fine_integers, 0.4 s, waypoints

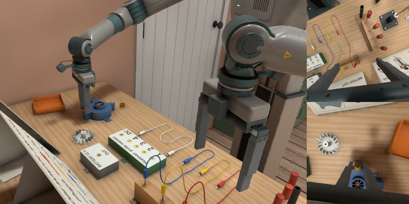R 710 -227 854, 0 0 -100, 11 -99 0, 36. L 579 428 1036, 0 0 -100, 0 100 0, 128. Base. Camera 915 746 1396, -42 -78 -46, -89 45 5
71042,-22735,85407,31350,1763,-14,3607,57875,42839,103623,7,-31391,27,12800,0,0,0

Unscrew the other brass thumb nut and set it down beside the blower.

71003,-22710,85447,28272,-13641,-34,3607,57870,42839,103620,5,-31396,24,12800,-2,-1,-2
